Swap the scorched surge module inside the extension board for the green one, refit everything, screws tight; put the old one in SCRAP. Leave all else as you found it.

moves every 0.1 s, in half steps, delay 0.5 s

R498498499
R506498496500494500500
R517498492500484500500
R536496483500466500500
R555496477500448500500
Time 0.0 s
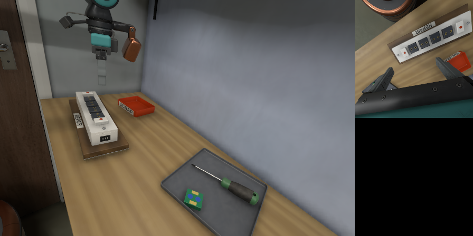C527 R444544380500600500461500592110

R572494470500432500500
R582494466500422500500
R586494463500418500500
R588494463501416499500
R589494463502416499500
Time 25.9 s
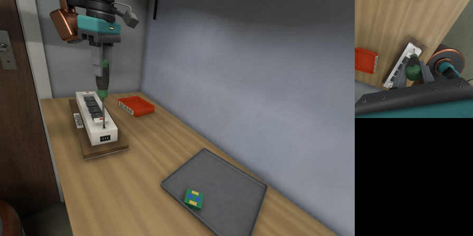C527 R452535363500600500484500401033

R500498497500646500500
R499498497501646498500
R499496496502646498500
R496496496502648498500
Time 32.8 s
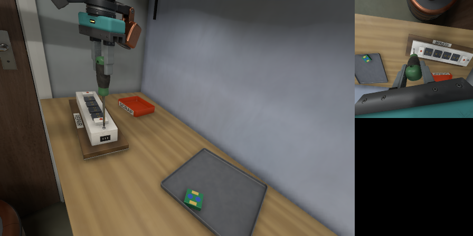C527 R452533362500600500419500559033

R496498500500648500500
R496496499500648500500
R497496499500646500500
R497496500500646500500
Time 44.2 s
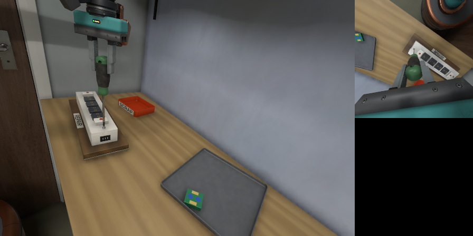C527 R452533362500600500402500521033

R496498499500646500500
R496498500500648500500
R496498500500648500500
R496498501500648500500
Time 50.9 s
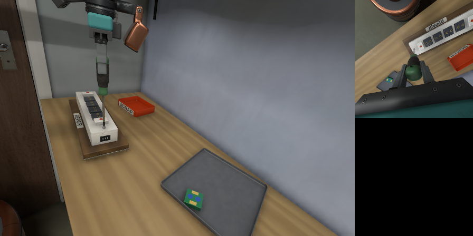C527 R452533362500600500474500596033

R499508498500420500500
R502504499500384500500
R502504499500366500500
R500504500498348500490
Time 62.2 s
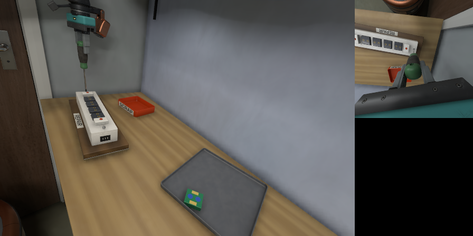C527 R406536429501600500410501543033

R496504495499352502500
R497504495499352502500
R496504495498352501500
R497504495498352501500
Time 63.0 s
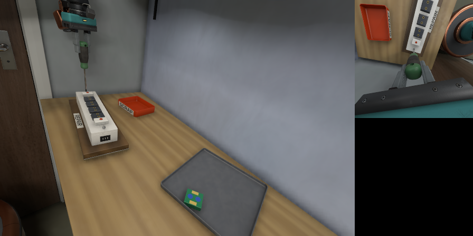C527 R405536429501600500466500406033

hold
hold
hold
R499496497
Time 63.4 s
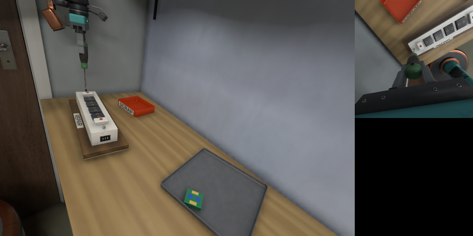C527 R405536429500600500536500407033

R501488498499508502500
R500486500499546502500
R498486499499592502500
R498490499500628500500
R498494498500642500500
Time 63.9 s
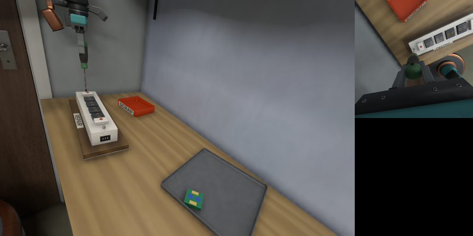C527 R405536429501600501541500409033

R500496498500646500500
R502496498502646500500
R501496497502646499500
R501496497502646499500
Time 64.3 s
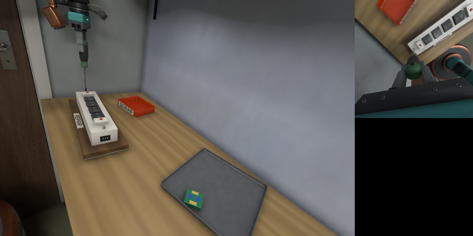C527 R405534429500600500512500401033

R500496497500646500500
R501498498500648500500
R501498498500648500500
R501496496500648498500
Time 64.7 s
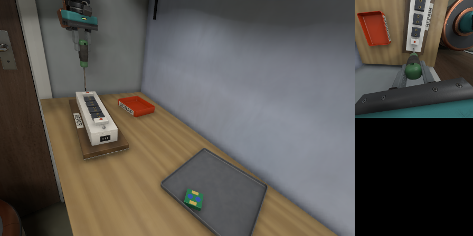C527 R406534429500600500436500423033

R500496496500646498500
R499496496500646500500
R500496496500646500500
R499496496500648500500
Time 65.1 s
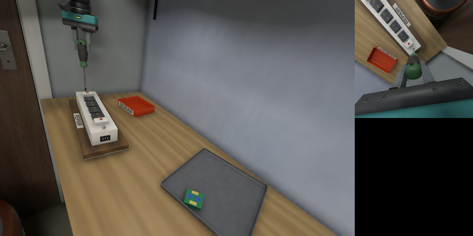C527 R406534429500600500400500495033

R499496494500648500500
R498498495500648500500
R497498495500648500500
R498498496500646500500
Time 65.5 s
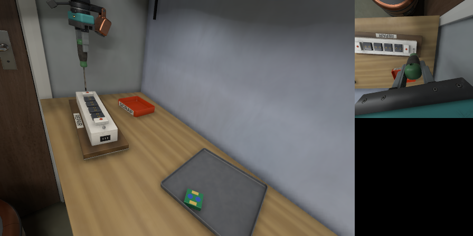C527 R406534429500600500429500570033

R497496496500646500500
R499496496500646500500
R498496497500648500500
R497498497500640500500
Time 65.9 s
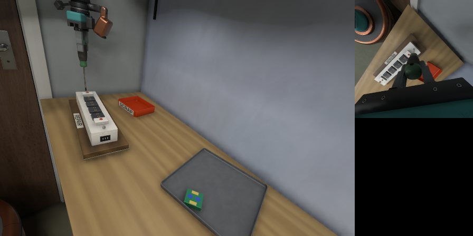C527 R406534429500600500504500600033

R497504498500602500500
R497512497499548502500
R499512498500474502500
R500508498500414500500
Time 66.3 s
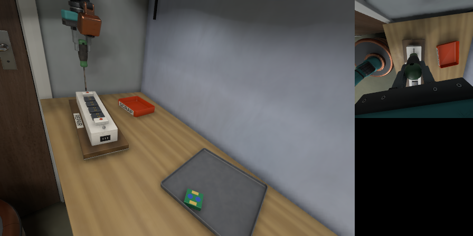C527 R406534428500600500577500564033

R500504498500374500500
R501502498500358500500
R501502498500352500500
R500502500500350500500
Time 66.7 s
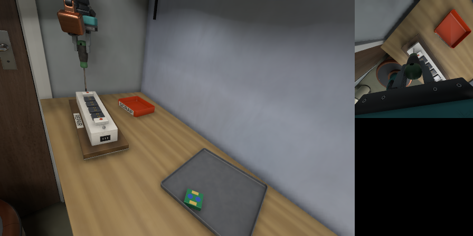C527 R406535428500600500599500517033

R500502500500350500500
R500502500500350500500
R500502500500352502500
R498502498500352502500
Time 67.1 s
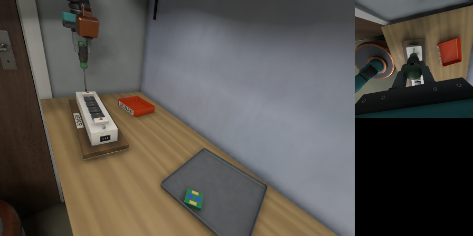C527 R406535428500600500568500574033

R498502500500352502500
R496502498500350500500
R497502498501350503500
R497502497500350503500
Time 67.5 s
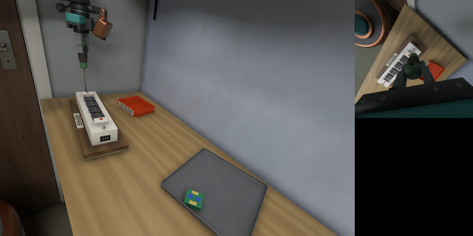C527 R406535429500600500491500600033

R498502497499350503500
R497502497499350503500
R496502497498350502500
R496502498500352502500
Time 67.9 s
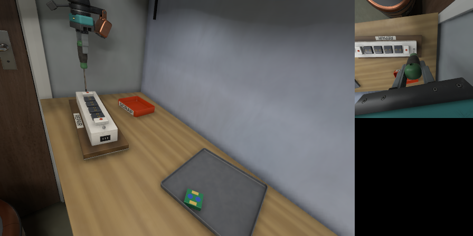C527 R406535429501600500420501561033

R497502497499352502500
R497502496499352502500
R498502496499350502500
R496502495498350501500
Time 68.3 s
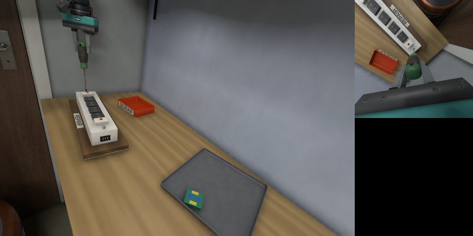C527 R406535429501600500402501482033

R497502495498350501500
R499504496498358500500
R500504496498398502500
R501504496498442502500
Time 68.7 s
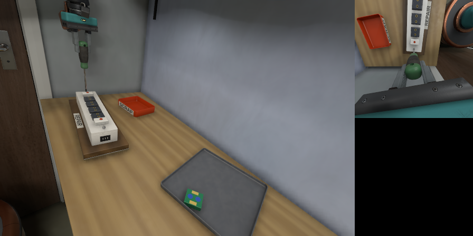C527 R406535429501600500447501415033

R499504497
hold
hold
hold
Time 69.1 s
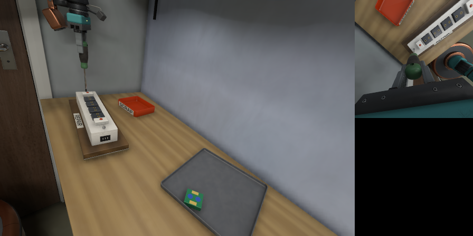C527 R405535429500600500526500403033

R499494497
R499488497499508502500
R499486497499546502500
R499486497500590500500
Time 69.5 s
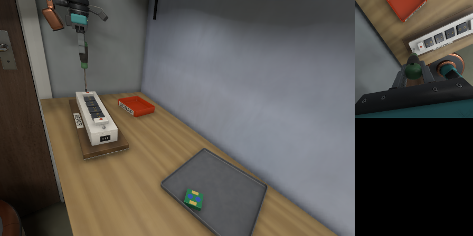C527 R405535429500600500541500409033

R499490497500626500500
R500494498500642498500
R500496498502646500500
R500496498502648500500
R499496498502648499500
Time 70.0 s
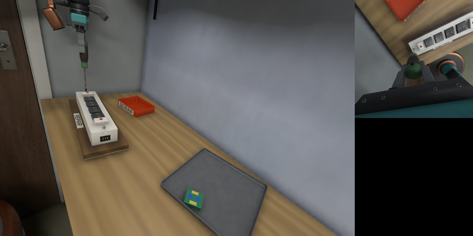C527 R406535429500600499536500407033

R501496497500648500500
R501498499500646500500
R502498497500646500500
R501498496501646498500
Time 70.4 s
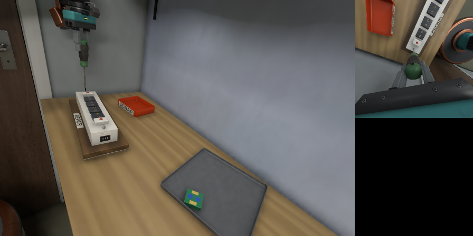C527 R406534429500600499463499407033

R501496496500648498500
R500496496500648498500
R499496496500648500500
R498496496500646500500
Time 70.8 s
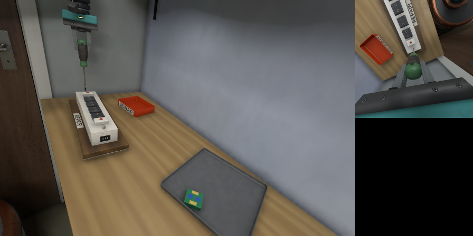C527 R406534429499600500406499465033

R499496496500646500500
R498496496500648500500
R498498495500648500500
R497498495500648500500
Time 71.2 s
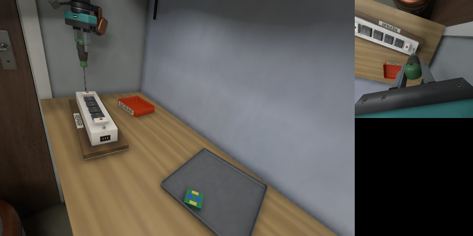C527 R406534429500600500411500545033

R498498496500646500500
R497496496500646500500
R497496497500648500500
R498496497498648501500
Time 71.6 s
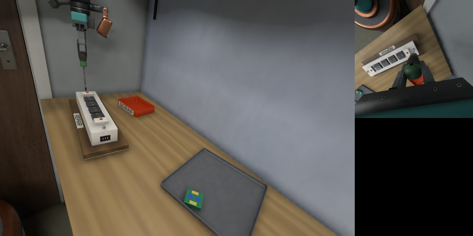C527 R406534429500600500473500596033

R497498497499640501500
R499506497500602500500
R499512497500548500500
R499512496500474500500
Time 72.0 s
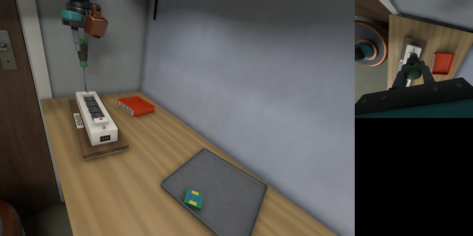C527 R406534428500600500553500585033

R498506498500414500500
R500506498500374500500
R501502498500356500500
R501502498499352502500
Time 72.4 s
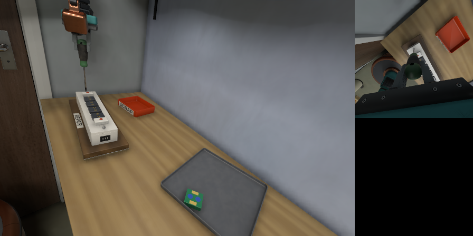C527 R406534428500600500597500523033

R500502500500350500500
R500502500500350500500
R497502499500350500500
R500502498500352502500
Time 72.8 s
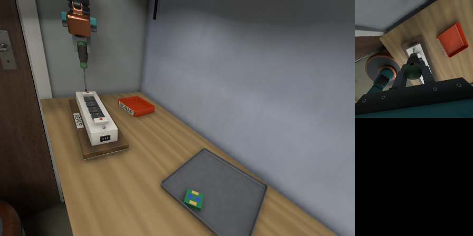C527 R406535428500600500587500550033

R498502498500352502500
R498502500500352502500
R498502499499350502500
R498502499499350502500
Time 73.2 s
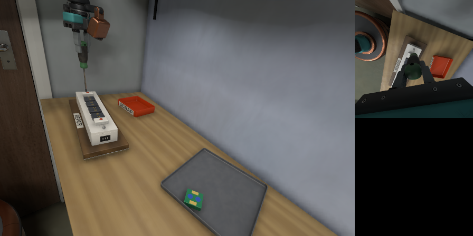C527 R406535429500600500522500598033

R497502497500350503500
R496502498499350503500
R497502497501350502500
R496502497500350502500
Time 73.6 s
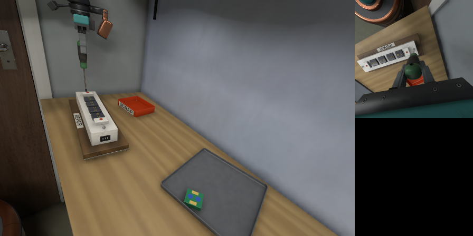C527 R406535429500600500443500582033

R496502498500352502500
R497502497499352502500
R497504496499352502500
R498502496499350502500
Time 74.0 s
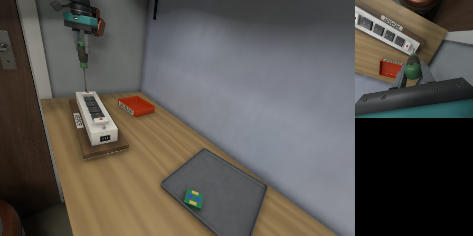C527 R406535429500600500401500513033

R499502496498350501500
R498502496498350501500
R499504496498358500500
R498504496498398500500
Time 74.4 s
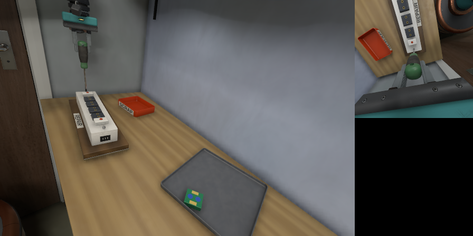C527 R406535429501600500424501435033

R499504496498442500500
hold
R499504497499494502500
hold
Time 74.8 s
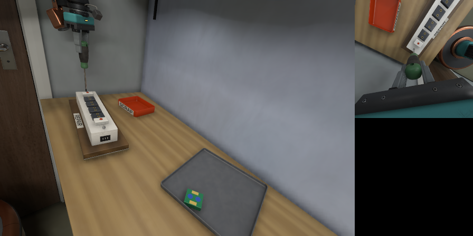C527 R406535429500600500497500400033

hold
hold
R499494497
R499488497499506502500
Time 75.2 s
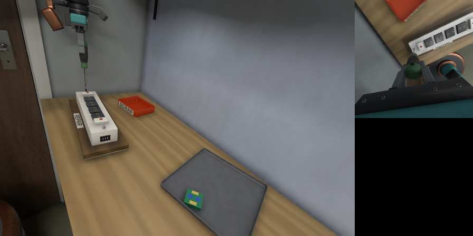C527 R405535429501600500540500408033

R499486497499546502500
R499486497500590500500
R499490497500628500500
R500494500500642498500
R500496498500646500500
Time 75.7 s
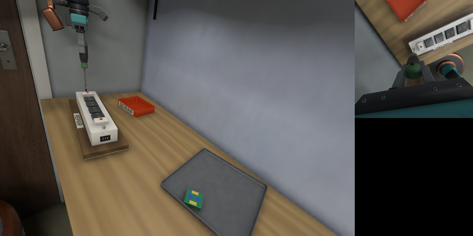C527 R406535429500600500540500409033

R500496498502646500500
R501496497502646499500
R501496497502646499500
R500498497500648500500
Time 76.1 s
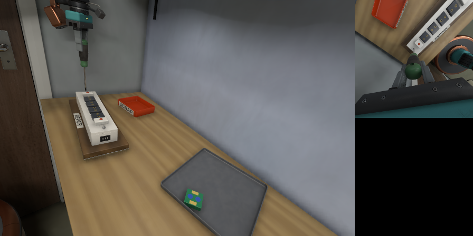C527 R406534429500600500503500400033

R499498497500648500500
R501498498500648500500
R501496496500648498500
R500496496500646498500
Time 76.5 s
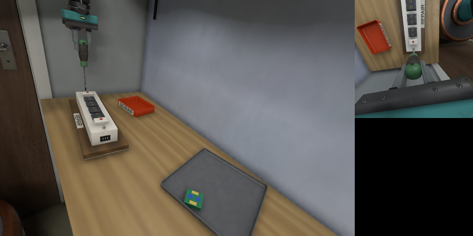C527 R406534429500600500422500438033

R499496496499646498500
R498496496500646500500
R499498496500648500500
R499496494500648500500
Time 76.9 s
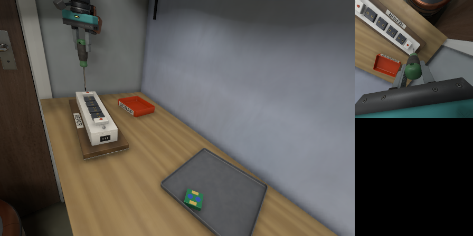C527 R406534429500600500401500516033

R498496495501648498500
R499496496501648498500
R498498496500648500500
R497498496500646500500
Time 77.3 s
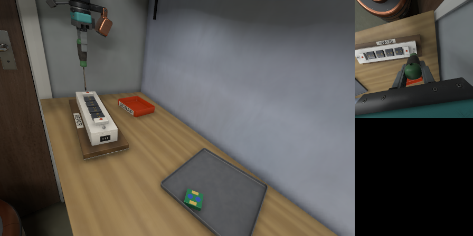C527 R406534429500600500445500583033

R497498497500646500500
R496496498500646500500
R497498497500640500500
R499504497500602500500
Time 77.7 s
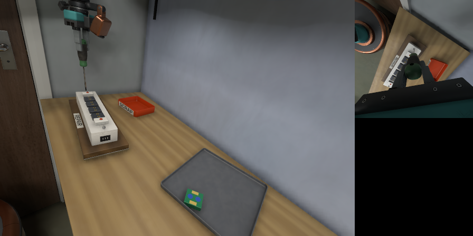C527 R406534428500600500525500597033

R499512497500550500500
R499512498500474502500
R500508498500414502500
R500506498500372502500
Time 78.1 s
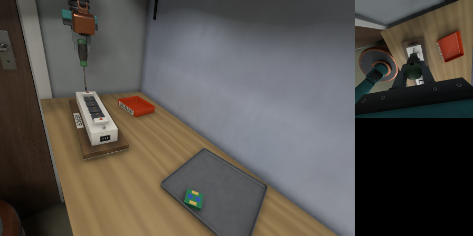C527 R406534428500600500588500547033

R501504498499356502500
R499502497500352500500
R499502499500352500500
R499502498500352500500
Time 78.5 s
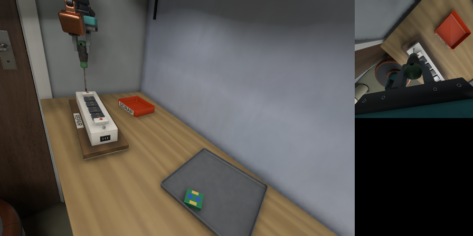C527 R406535428500600500597500525033

R499502498500350500500
R500502498500350502500
R498502498500350502500
R498502500500352502500
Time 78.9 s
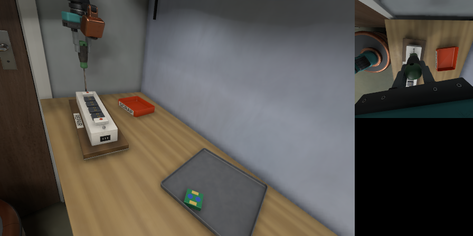C527 R406535428500600500551500586033

R498502499499352502500
R497502498499350502500
R497502497499350501500
R496502498501350502500
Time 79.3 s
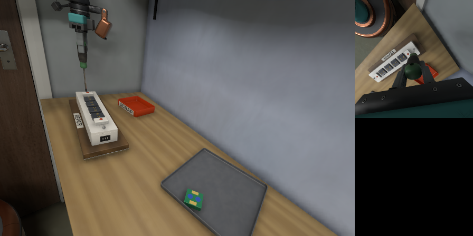C527 R406535429500600500471500596033

R497502497499350503500
R498502496498350502500
R496502498498352502500
R497502497499352502500
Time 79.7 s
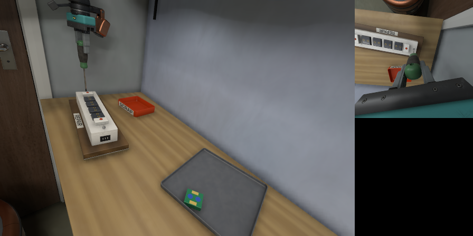C527 R406535429500600500410500543033

R497502496499352502500
R498502496499350502500
R499502496498350501500
R498502496498350501500
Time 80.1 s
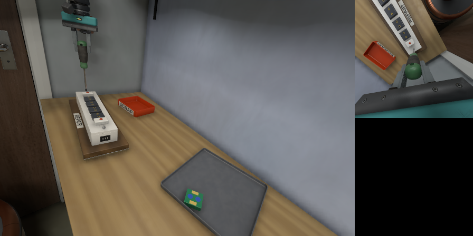C527 R406535429501600500408501462033

R499502496498358500500
R498502496498398500500
R499504496500442500500
hold
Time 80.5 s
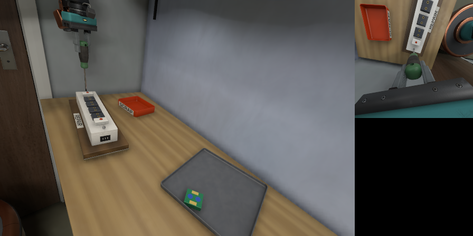C527 R406535429500600500466500406033

hold
hold
hold
R498494499
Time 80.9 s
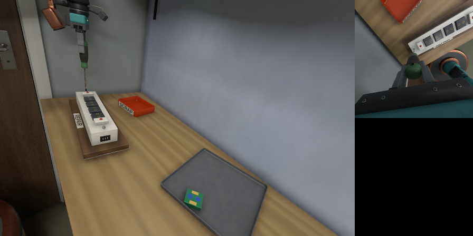C527 R406535429500600500536500407033

R498488499499506502500
R498486499499546502500
R499486497500590500500
R499490497500628500500
R500494498500642498500
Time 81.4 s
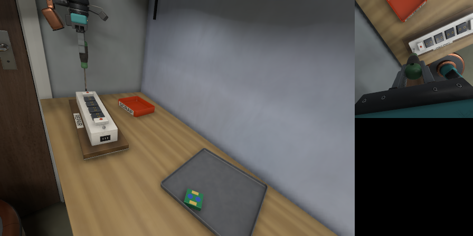C527 R406535429500600500541500409033

R500496498500646500500
R500496498502646500500
R499496498502646499500
R501496497502648499500
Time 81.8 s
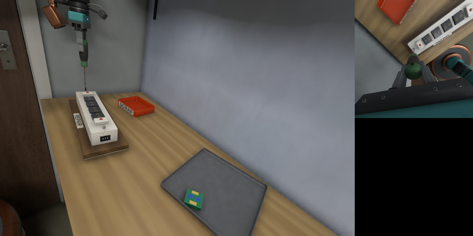C527 R406534429499600500522500402033

R500496497500648500500
R502498497500648500500
R501498496500646500500
R501498496500646498500
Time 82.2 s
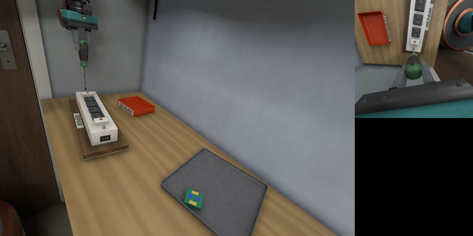C527 R406534429500600500436500423033

R498496496500648498500
R499496496499648498500
R498496496500648500500
R499496496500646500500
